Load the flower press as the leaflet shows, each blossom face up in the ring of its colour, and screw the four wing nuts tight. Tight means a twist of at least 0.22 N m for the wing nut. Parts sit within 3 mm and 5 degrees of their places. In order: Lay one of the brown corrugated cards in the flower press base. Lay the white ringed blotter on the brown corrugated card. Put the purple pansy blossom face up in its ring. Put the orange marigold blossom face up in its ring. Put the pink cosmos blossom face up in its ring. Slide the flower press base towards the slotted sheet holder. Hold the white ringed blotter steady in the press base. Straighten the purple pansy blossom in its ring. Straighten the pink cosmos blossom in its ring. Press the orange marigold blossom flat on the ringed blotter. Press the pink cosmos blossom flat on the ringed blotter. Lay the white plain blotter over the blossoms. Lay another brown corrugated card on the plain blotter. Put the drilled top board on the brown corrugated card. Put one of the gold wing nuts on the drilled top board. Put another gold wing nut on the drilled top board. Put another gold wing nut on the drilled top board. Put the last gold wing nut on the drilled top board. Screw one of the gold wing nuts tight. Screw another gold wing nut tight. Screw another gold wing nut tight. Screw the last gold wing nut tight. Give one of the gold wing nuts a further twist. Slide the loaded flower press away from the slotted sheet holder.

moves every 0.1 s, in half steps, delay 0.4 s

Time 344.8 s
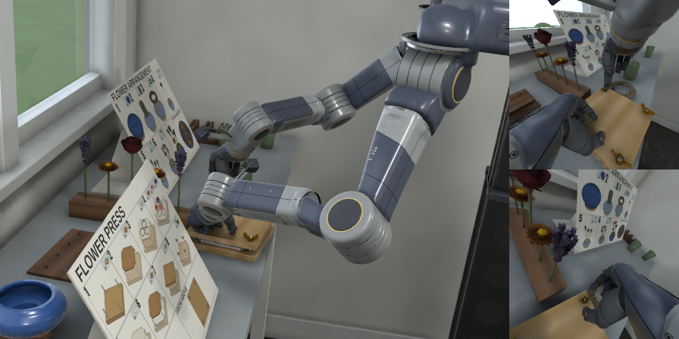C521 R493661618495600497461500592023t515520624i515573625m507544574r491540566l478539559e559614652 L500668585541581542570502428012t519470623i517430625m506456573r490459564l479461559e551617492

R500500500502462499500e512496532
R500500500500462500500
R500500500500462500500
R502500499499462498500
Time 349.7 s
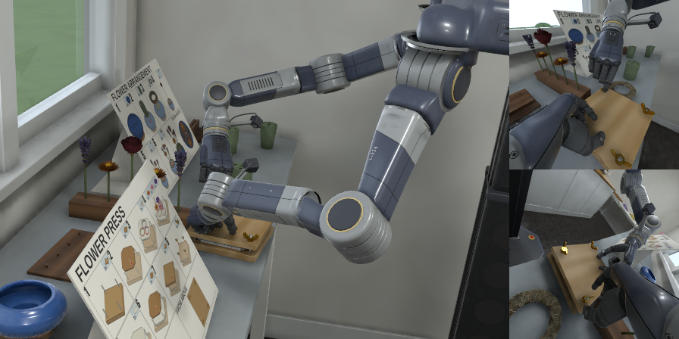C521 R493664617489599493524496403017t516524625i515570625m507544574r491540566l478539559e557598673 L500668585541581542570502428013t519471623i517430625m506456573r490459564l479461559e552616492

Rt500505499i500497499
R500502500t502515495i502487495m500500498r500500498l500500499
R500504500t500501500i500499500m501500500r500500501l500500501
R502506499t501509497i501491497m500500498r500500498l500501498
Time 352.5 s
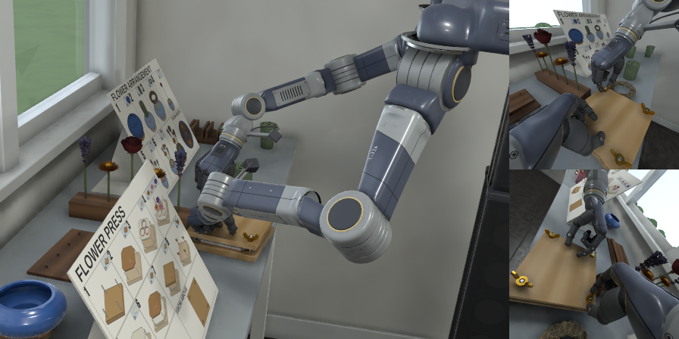C521 R493667617497600498441497419008t510530624i516562625m506544574r490540566l479539559e569600684 L500668585541581542570502428013t519471623i517430625m506456573r490459564l479461559e552616492

R499500503501540497500t508508499i501492498m500500497r500500497l500500498
R499500503501540497500t508506499i500495498m500500497r500500497l500500498e503518489
R501500502502540499500t508504500i499497499m500500497l500501498
R501500502502540499500t508502500i498499499m500500497r500501498
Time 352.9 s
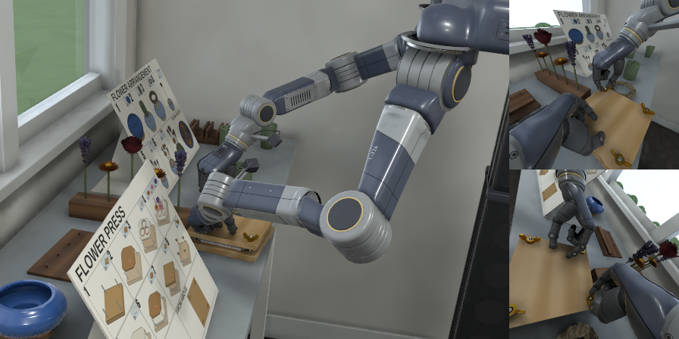C521 R493667617499600499421498439001t508535622i517559624m507544570r490540562l479540556e569599685 L500668585541581542570502428012t519470623i517430625m506456573r490459564l479461559e552616492

R501500502502542499500t508500501i498499500m500500499r500502500
R499500503502542499500t508500501i498500500m500500501r500501501l500500501
R500500504500540500500t508499501i499500500m500500503r500500502l500499502e498522479
R502500504500540500500i499501500m500500503r500499503l500499503
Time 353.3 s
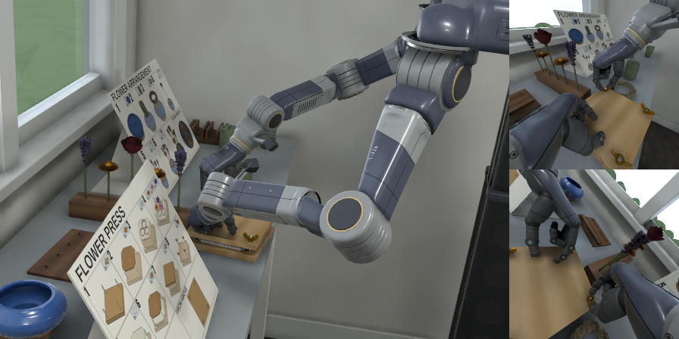C521 R493667617500600500407500464002t507535623i517559624m507544566r490540559l479540553e571603683 L500668585541581542570502428013t519470623i517430625m506456573r490459564l479461559e552616492

R502500504502540499500m500500503
R502500504502538499500t509499501m500500503r500500503l501500502
R502500504502532499500l501500502
R502500504502524499500i498501500m500500502
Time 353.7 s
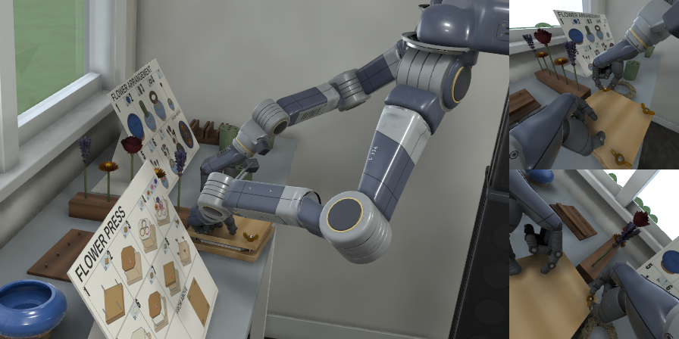C521 R492667617500600499400500493003t507534623i517560625m507544567r490541560l478540554e572609679 L500668585541581542569502428012t519470623i517430625m506456573r490459564l479461559e551616492

Rr500500501
R503502505500506500500t509499501m500500501l500500501
hold
Rt509499501m500500501r500500501
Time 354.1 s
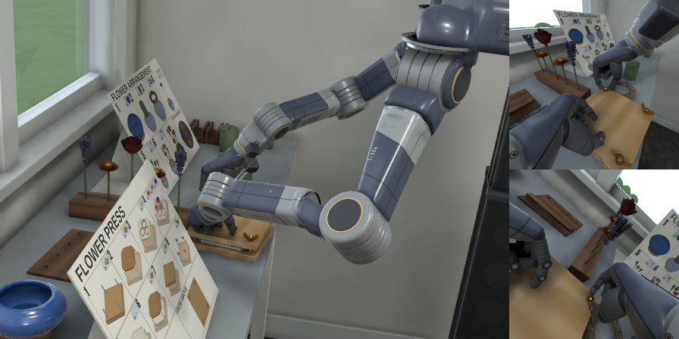C521 R492667617500600500401500517004t507533623i517560625m507544571r490541563l479540557e571613673 L500668585541581542569502428013t519470623i517430625m506456573r490459564l479461559e551617492

Ri499502501
R502500504502508499500
R504500503502518499500
R504502503502526499500e486500482
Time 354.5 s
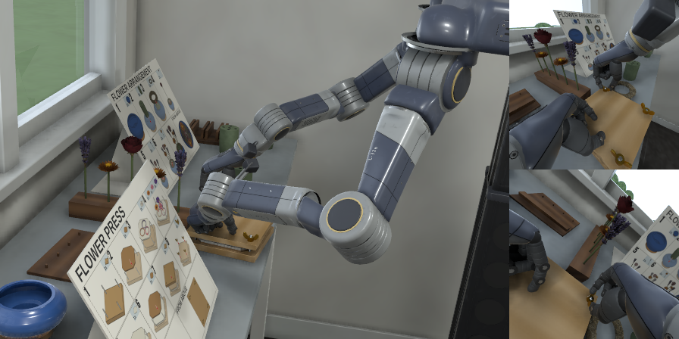C521 R492667617499600499402500520004t506533623i517560625m507544572r490541564l479540558e570614672 L500668585541581542569502428012t519470623i517430625m506456573r490459564l479461559e551617492

R502502504501532497500
R502502504499536498500
R504502503500538500500
R504502503502538499500
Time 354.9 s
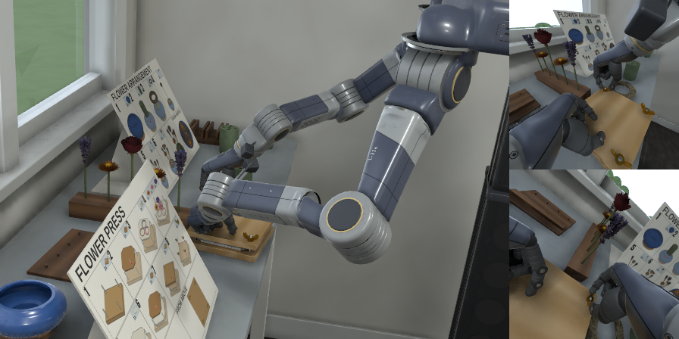C521 R492667617499600500404499528004t506533623i517560625m507544572r490541565l479540558e570614671 L500668585541581542569502428013t519470623i517430625m506456573r490459564l479461559e551617492

R504502503501538497500
R504502503501538497500
R505502502501536497500e480494470
R505502502500536500500
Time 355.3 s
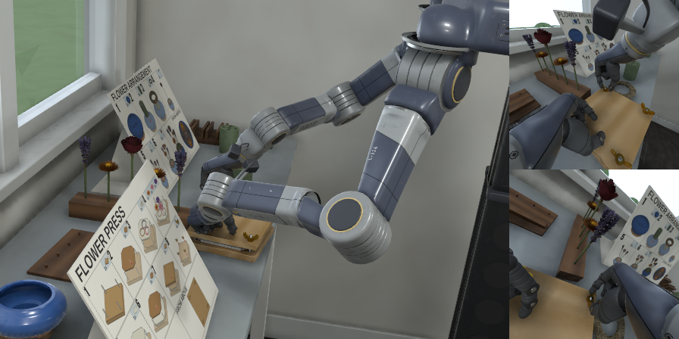C521 R492667617499600500414499551004t506532623i518560625m507544572r490541565l479540558e567615666 L500668585541581542569502428013t519470623i517430625m506456573r490459564l479461559e551616492

R506502503498538501500
R506502503498538501500
R506502503498536501500
R505502502498530501500
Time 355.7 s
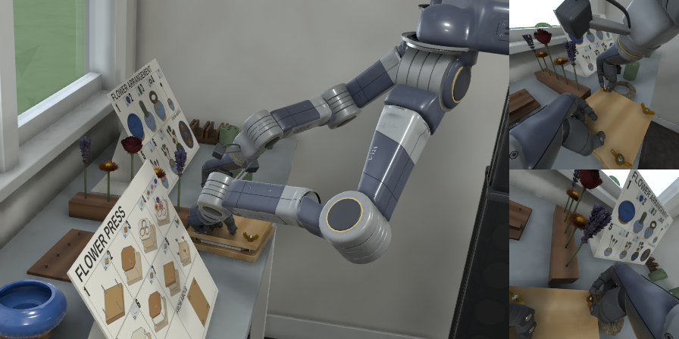C521 R492667617499600500430500571004t505532623i518560625m507544573r490541565l479540558e563615659 L500668585541581542569502428013t519471623i517430625m506456573r490459564l479461559e551616492

R507502501500520500500
R507502501500512500500
hold
hold
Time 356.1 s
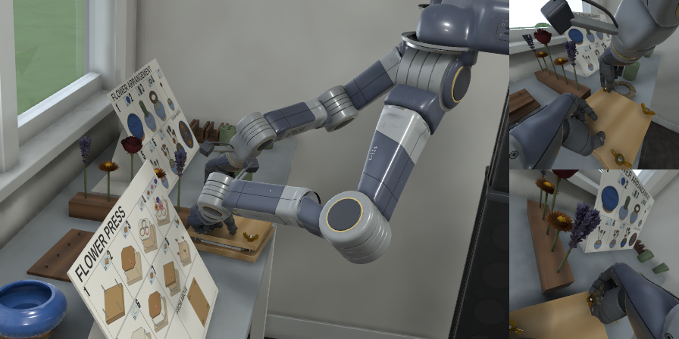C521 R492667617497600499450500587004t504533623i518560625m507544572r490541565l479540558e561615653 L500668585541581542569502428013t519471623i517430625m506456573r490459564l479461559e552616492

R505502502499496498500t512499501
R505502502499490498500t511496501i498505500m500500501l500500501
R507502501501480497500t510492502i497510501r500499501e504500521
R507500501501470497500t510489502i498513501m500500502
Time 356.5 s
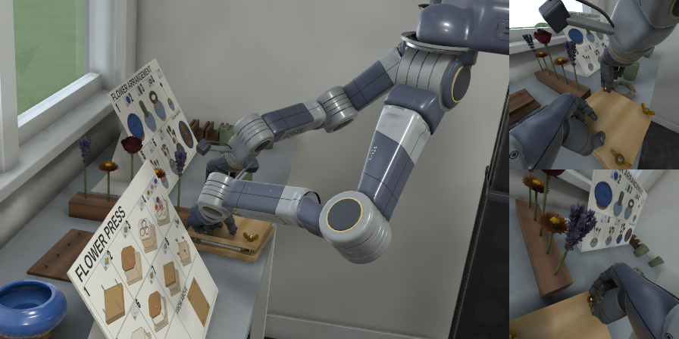C521 R492667617495600499455499589004t503533623i518560625m507544573r490541565l479540558e560615651 L500668585541581542569502428013t519471623i517430625m506456573r490459564l479461559e552616492

R505500502499466498500t510488502i498514501
R502500504499464498500t511491501i497514500
R503502501499460498500t505496500
R502502499499460498500t501499500i499501500
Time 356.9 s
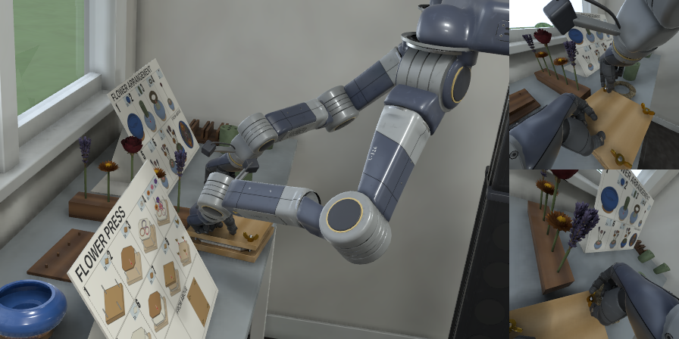C521 R492667617496600498445499583008t506530623i518562625m507544573r491540565l479540559e561615654 L500668585541581542569502428013t519471623i517430625m506456573r490459564l479461559e552617492

R502500499500462500500t498501500i500498500e516494535
R500494500500462500500i500497500
R500484500500462500500
R502476499499462498500i500499500
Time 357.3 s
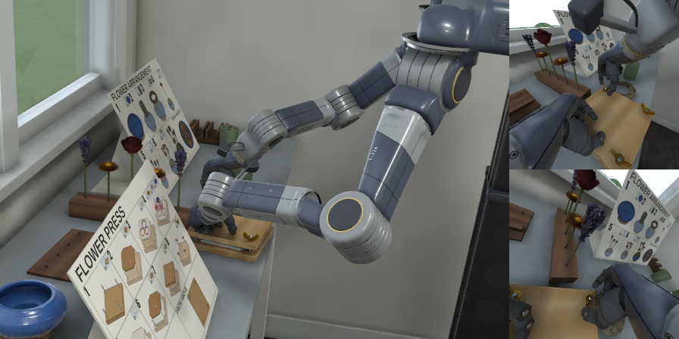C521 R493667618497600497424500565026t517519624i515576625m507544575r491540566l479540559e565616661 L500668585541581542569502428013t519471623i517430625m506456573r490459564l479461559e551617492

R502470499498462496500
R503466501499462494500
R507470501497464490500e496472531
R509474500498466488500
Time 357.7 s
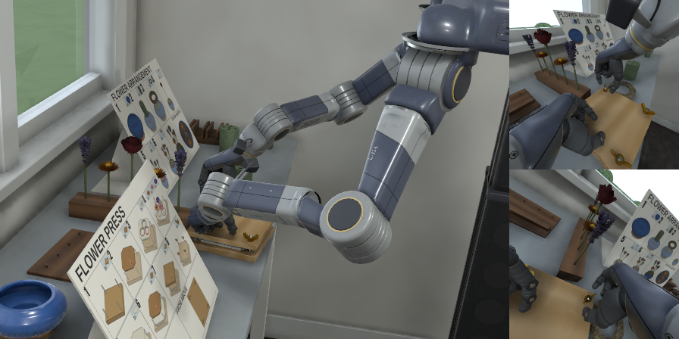C521 R493664617498600497409500540024t515520624i515574625m507544575r491540566l479540559e569615668 L500668585541581542569502428013t519471623i517430625m506456573r490459564l479461559e552616492

R512478501497464486500
R513478500495464487500
R517480502494464489500
R522484502494464492500
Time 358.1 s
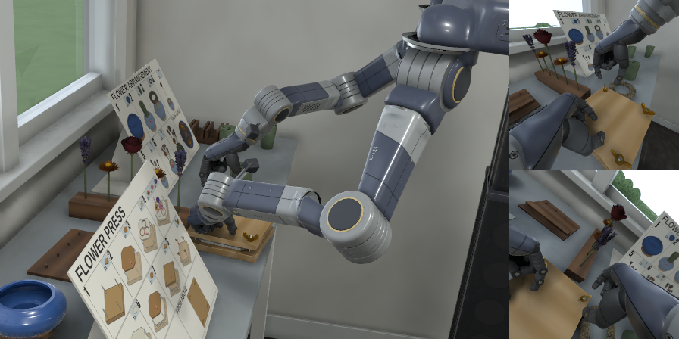C521 R494658617505600496401506514024t515520624i515574625m507544575r491540566l479540559e570611675 L500668585541581542569502428013t519471623i517430625m506456573r490459564l479461559e551617492

R523488501494462492500
R523490501494462492500
R524492503493464495500e510488520
R526496502494464497500
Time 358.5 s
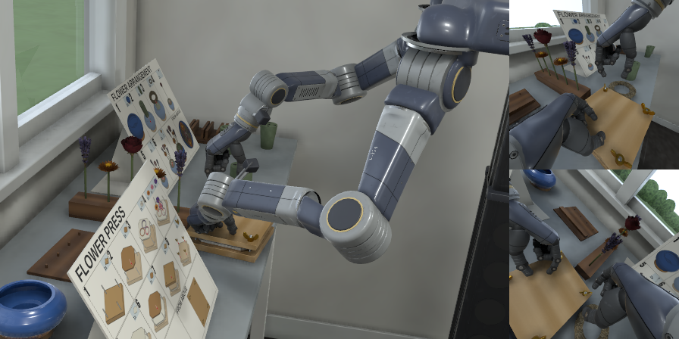C521 R498653618515599496402514486024t515520624i515574625m507544575r491540566l479540559e570606680 L500668585541581542569502428013t519471623i517430625m506456573r490459564l479461559e551617492

R528500501492462497500
R528502501492462497500
R529504503491462500500
R529506503492462502500
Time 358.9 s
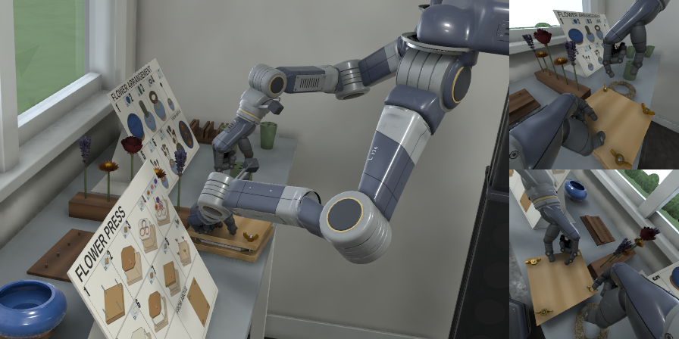C521 R503651618520598496410517459024t515520624i515574625m507544575r491540566l479540559e572604685 L500668585541581542569502428013t519471623i517430625m506456573r490459564l479461559e551617492

R528508501493462504500
R528510501494462505500e514502506
R526510502495464507500
R524512503496464509500
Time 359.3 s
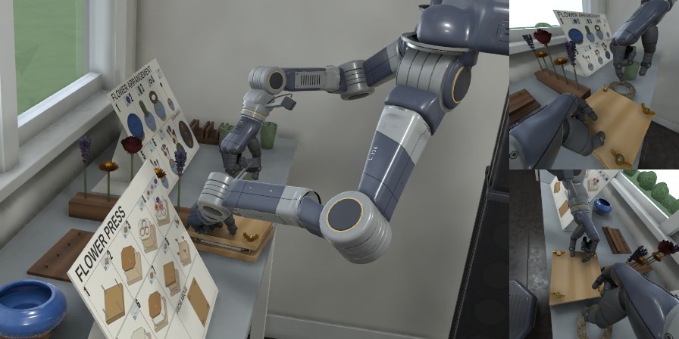C521 R510652619522598497426514434024t515520624i515574625m507544575r491540566l479540559e576604687 L500668585541581542569502428013t519471623i517430625m506456573r490459564l479461559e551617492

R525514500496462509500
R525514500496462509500
R523516501497464511500
R522518502498466513500
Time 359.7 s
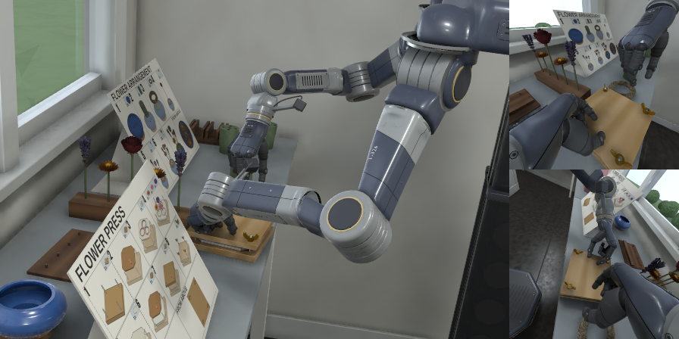C521 R515654619517598498447508416024t515520624i515574625m507544575r491540566l479540559e580606688 L500668585541581542569502428013t519471623i517430625m506456573r490459564l479461559e551616492

R521518501498466514500
R518516500500468513500
R513512500501476511500e502498504
R507508501501486506500
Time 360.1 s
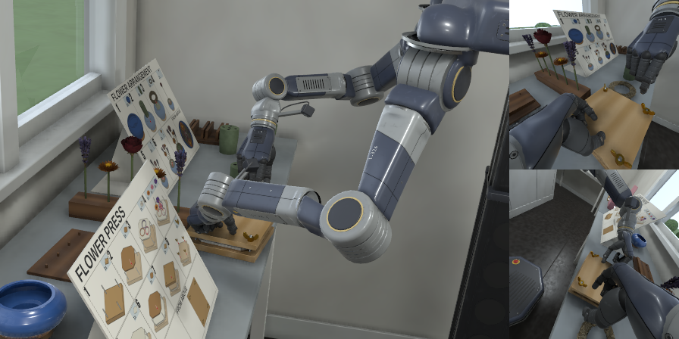C521 R520657619510600499472502404024t515520624i515574625m507544575r491540566l479540559e583608688 L500668585541581542569502428013t519471623i517430625m506456573r490459564l479461559e551616492

R503504501499494503500
hold
R500500500500500500500
hold
